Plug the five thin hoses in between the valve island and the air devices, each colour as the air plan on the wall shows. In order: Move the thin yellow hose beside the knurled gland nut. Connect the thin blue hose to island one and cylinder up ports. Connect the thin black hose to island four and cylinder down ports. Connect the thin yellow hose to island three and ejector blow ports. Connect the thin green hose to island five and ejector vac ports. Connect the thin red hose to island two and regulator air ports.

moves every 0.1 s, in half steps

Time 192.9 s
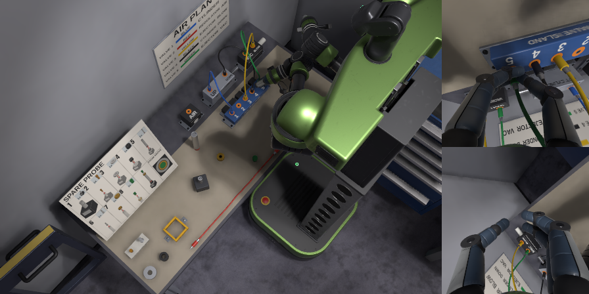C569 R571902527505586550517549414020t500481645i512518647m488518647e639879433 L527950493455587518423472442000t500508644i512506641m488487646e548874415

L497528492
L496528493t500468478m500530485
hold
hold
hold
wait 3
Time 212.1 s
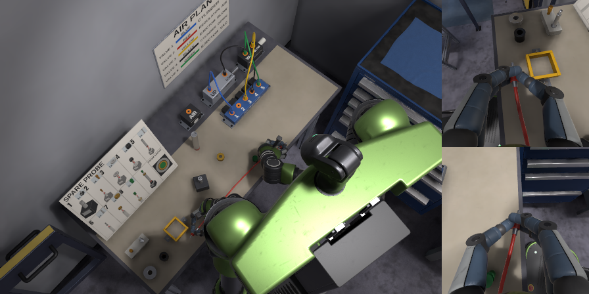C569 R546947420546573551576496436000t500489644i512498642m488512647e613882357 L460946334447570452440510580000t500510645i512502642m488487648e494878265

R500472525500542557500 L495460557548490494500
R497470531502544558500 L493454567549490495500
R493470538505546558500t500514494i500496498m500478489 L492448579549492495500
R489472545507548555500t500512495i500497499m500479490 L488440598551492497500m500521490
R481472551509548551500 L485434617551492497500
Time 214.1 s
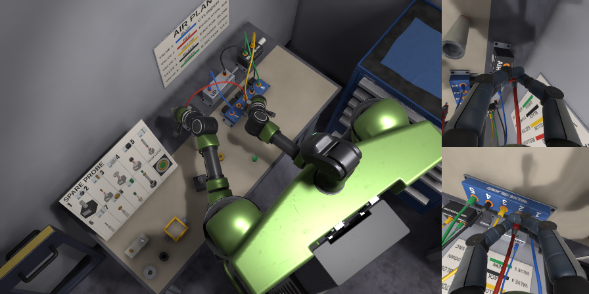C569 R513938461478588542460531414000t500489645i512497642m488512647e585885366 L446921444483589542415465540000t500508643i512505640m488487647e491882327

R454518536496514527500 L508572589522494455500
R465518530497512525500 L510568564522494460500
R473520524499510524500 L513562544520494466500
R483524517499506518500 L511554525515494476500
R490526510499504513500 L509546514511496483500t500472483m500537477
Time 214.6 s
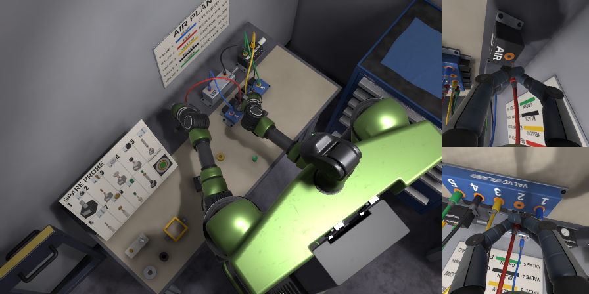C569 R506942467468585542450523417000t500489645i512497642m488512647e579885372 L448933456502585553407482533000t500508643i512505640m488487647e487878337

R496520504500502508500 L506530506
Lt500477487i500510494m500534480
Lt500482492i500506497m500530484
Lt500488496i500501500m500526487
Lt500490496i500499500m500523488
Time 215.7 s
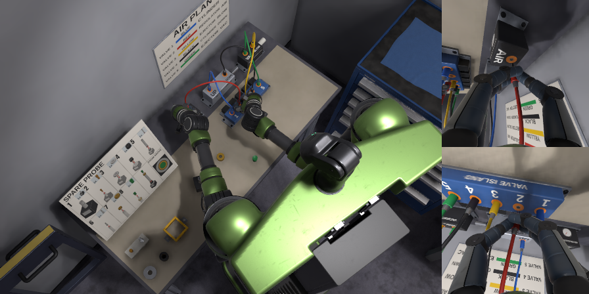C569 R506945468466584543448521417000t500489645i512497642m488512647e579885372 L449937456504584555407484532000t500510645i512503641m488488647e486877338

L500498497
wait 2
R501500499 L503500500499498501500
R501502499499500499500 L504504501499498504500
L504506501497498506500
R500504500500502497500 L504508501497498506500
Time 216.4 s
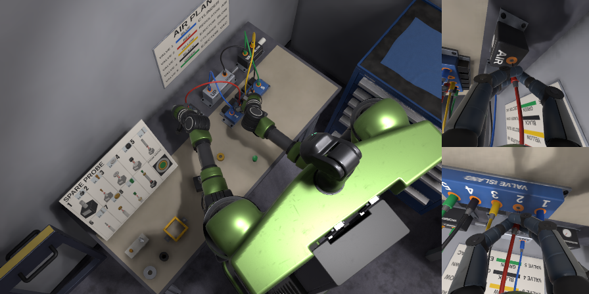C569 R506945468466584542448521417000t500489645i512497642m488512647e579885372 L449937456502584554407482531000t500510645i512503641m488488647e487877338

R500506500 L503506500496498504500
R500510500 L503508500
R501510499 L501510499
R501512499 L501510499
R501512499t500511496m500478489 L501510499
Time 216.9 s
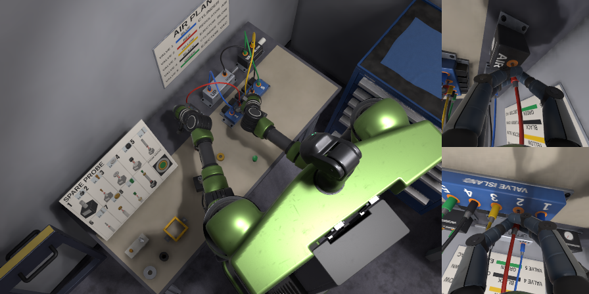C569 R506947468467584543448522417000t500489645i512497642m488512647e578885373 L449939457500585552407481531000t500510645i512503641m488488647e487876340

R501510499 L501510499
R501506499
Rt500513494i500496498m500477488 L500506497
Rt500517492i500494496m500475486 Lt500484493i500504498m500525487
Rt500520490i500491495m500472484 Lt500480490i500507496m500527485
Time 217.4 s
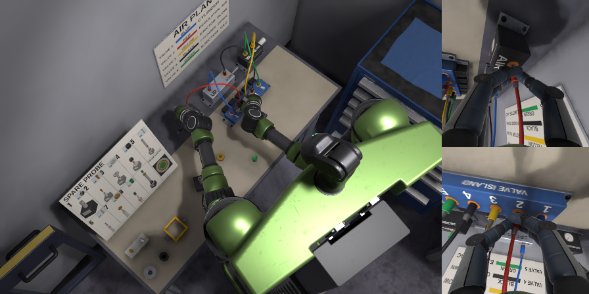C569 R506948468467584543448522417000t500489645i512497642m488511647e578885373 L449940457500585553407481531000t500510645i512503641m488488647e487876340

Rt500523488i500489494m500469482 Lt500477488i500509495m500530483
Rt500526485i500488492m500467479 Lt500474485i500511493m500532481
R500504497t500529483i500486491m500465478 Lt500470481i500514491m500536477
R500506497501500499500m500464477 L501506496500500503500
R501510499 L501510496t500471482
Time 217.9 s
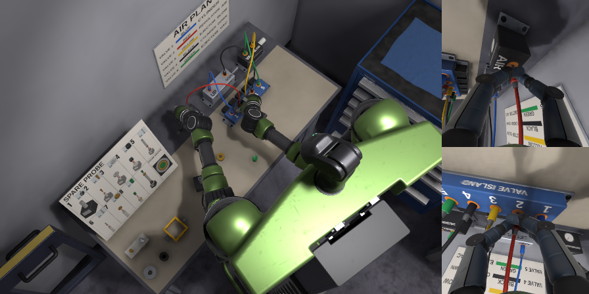C569 R506948468467584543448522418000t500490644i512494640m488511647e577885373 L449941457500585553407481531000t500509644i512506640m488488647e487876340

R501516499 L501516496
R503520500 L499522496
R503524500 L497526497
R503526500 L497526497
R503528500 L499528496
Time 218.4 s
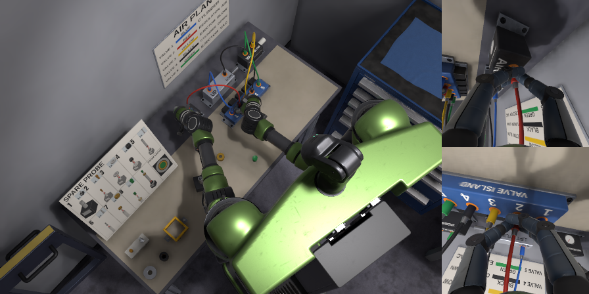C569 R506950468467583544448523418000t500490644i512494640m488511646e577884374 L449942457499584554407480531000t500509644i512506640m488488647e487876341

R503528500 L499530496
Rt500532479m500469484 Lt500468478m500532483
hold
hold
R504518499
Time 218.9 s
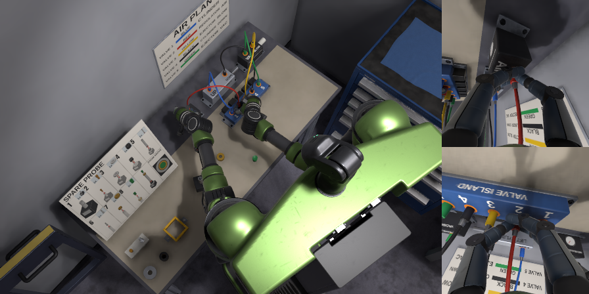C569 R506951468467583544448523418000t500491643i512494640m488512647e577884374 L449943457500584554407480531000t500508643i512506640m488487647e486876342

hold
hold
R503512500 L499512496
R503504500 L500504497
R500498500 L500498497
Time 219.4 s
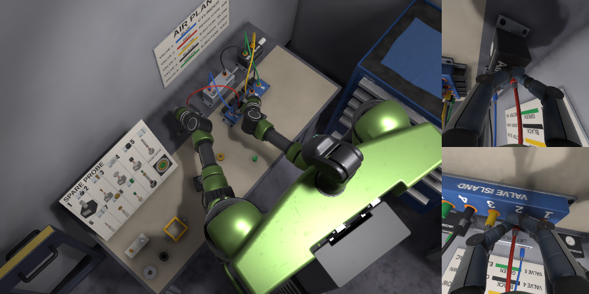C569 R506951468467584544448522418000t500491643i512494640m488512647e577884374 L449943457500584554407480531000t500508643i512506640m488487647e486876342

R500494500 L501494499
R500494500 L501494499
R500494500 L501494499
Rt500530480m500467482 Lt500472481i500510493m500532483
Lt500477486i500506496m500528487
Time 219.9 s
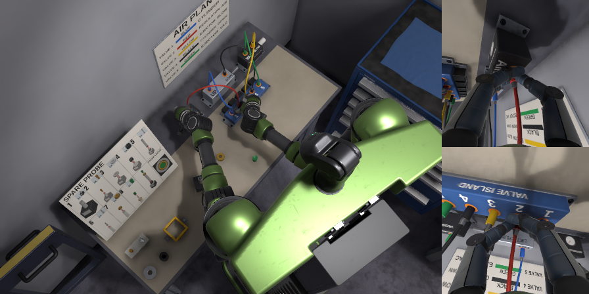C569 R506951468468584543448522417000t500492643i512494640m488513648e577885374 L449943457500585553407480531000t500507643i512506640m488486647e487876341

Lt500482491i500502499m500524490
Lm500523490
Rt500516491i500493496m500482492 Lt500490495i500502499m500512495
Rt500499500i500499500m500499500 Lt500500499i500501500m500501500
Rt500499500i500501500m500501500 L500496497501500501500t500501500i500499500m500499500
Rt500498500i500503500m500502500 Lt500502500i500498500m500498500
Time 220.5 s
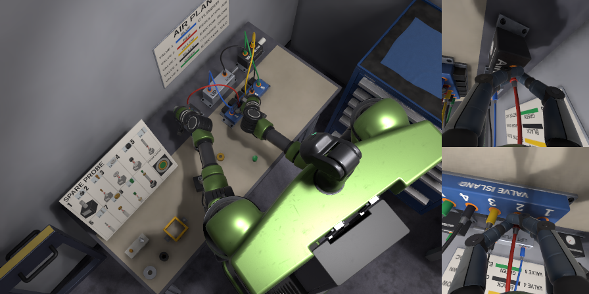C569 R505950469468584543448523418000t500489644i512495641m488515648e577884374 L449942457499585553407480531000t500510644i512505641m488484648e487876341

Rt500498500i500504500m500503500 Lt500503499i500496500m500497499
Rt500495500i500513502m500504499 L501500499t500507500i500486503m500494499
Rt500495501i500516505m500503499 Lt500507501i500482505m500496499
Ri500516505m500502499 Lt500506502i500483505m500499499
Rt500497501i500511503m500501499 Lt500504501i500489503
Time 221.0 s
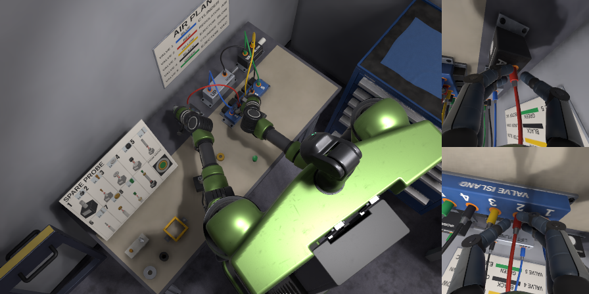C569 R506950469468584543448523418014t500484644i512512645m488517647e577884374 L449943457499585553407480531017t500518645i512487645m488480647e487876341

Rt500498501i500507502 Lt500503501i500493502
R500496497 L500496497
R500492494i500503501 L500492494
R504482490i500503501 L500482489
R510468484 L501468482i500499500
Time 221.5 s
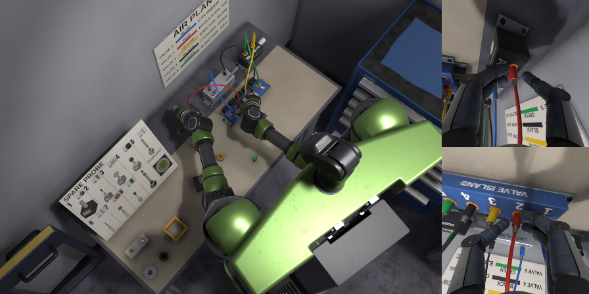C569 R506949468468584543448523418019t500482645i512517647m488518646e577885373 L449941456499585553407480531022t500520645i512482646m488480647e487876340

R517454480 L506454475500500503500
R524446479503502503500 L510440470501504507500
R534450483504504504500 L528440466503510514500
R548460488507506504500 L549444462507518521500
R561476495507508504500 L576458454511524523500
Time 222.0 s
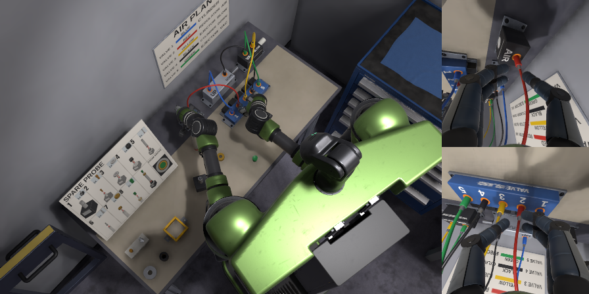C569 R512940465467583546446523419019t500482645i512518647m488518646e583885368 L454930450495583555411472536022t500520645i512481646m488480647e490880331

R572488498506512506500 L599470446516530521500
R576496500504514504500 L613482440520536514500
R578502501503514506500 L618494437524540507500
R572506501503512503500 L613504437525540497500
R568504500503512503500 L604508440527534487500
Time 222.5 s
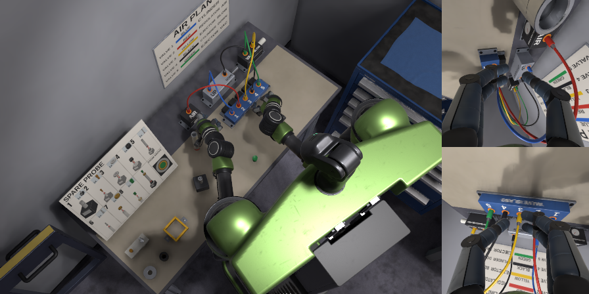C569 R527939465468580551439523425019t500482645i512518647m488518646e590885361 L476928439505575566424459551022t500520645i512481646m488480647e496885309

R557502500501510501500 L590510446523528480500
R549504498501510501500 L577510453518520479500
R540504500501508501500 L562508463513516482500
R531504500501506501500 L549506470510514484500
R523502500501504501500 L535504479507512490500
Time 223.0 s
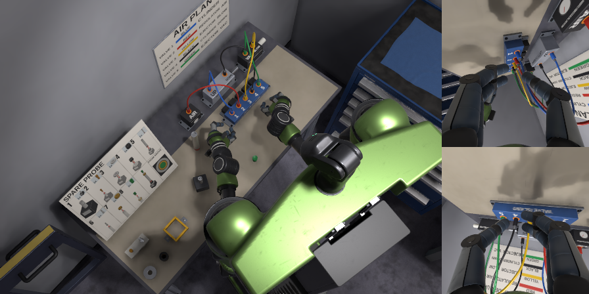C569 R536940466470580553434523428019t500482645i512518647m488518646e593885357 L490929431523565572426463557022t500520645i512481646m488480647e497885296

hold
L510500493
hold
hold
hold
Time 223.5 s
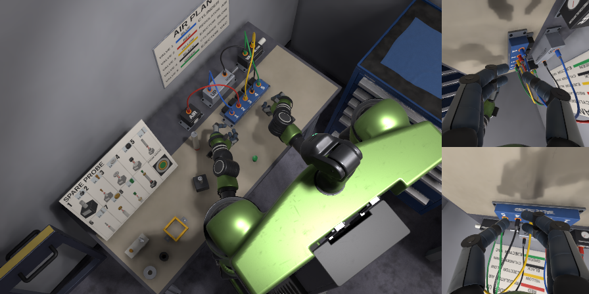C569 R537940466471579553434523429019t500482645i512518647m488518646e594885356 L492930430525564572427463558022t500520645i512481646m488480647e498885295

hold
hold
hold
hold
hold
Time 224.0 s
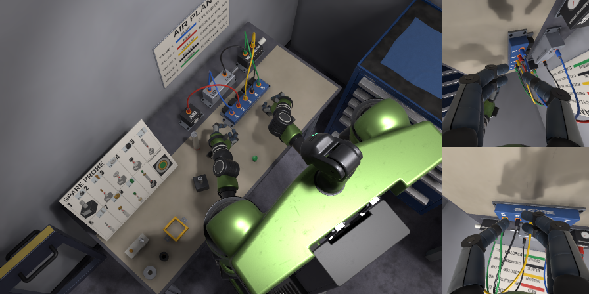C569 R537940466471579553434523429019t500482645i512518647m488518646e594885356 L492930430525564572427463558022t500520645i512481646m488480647e498885295

done
